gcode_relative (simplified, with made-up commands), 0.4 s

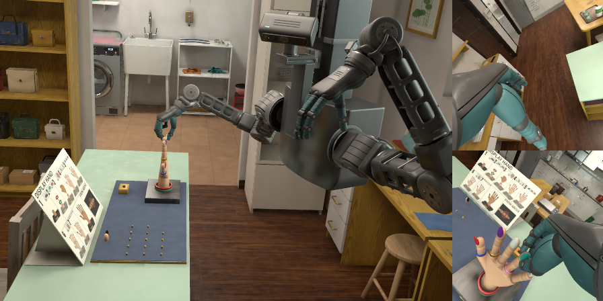R 288 -682 273, 9 6 -99, 99 -7 9, 11, tips 15 32 124, 24 59 126, 6 58 125, -10 42 57. L 338 408 672, 0 0 -100, -100 0 0, 96, tips 15 12 123, 21 -106 124, 4 -106 125, -13 -107 122. Base. Camera 980 1189 980, -44 -83 -35, -89 45 7

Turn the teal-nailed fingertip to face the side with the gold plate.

T1 G91 G1 X-0.1 Y-0.3 Z-0.1 A-0.3 B-0.5 C7.5 S0.0
T1 M100 (thumb) -0.4 -1.1 0.0
T1 M100 (middle) -0.1 1.0 0.1
T1 M100 (ring) 0.0 0.7 2.2
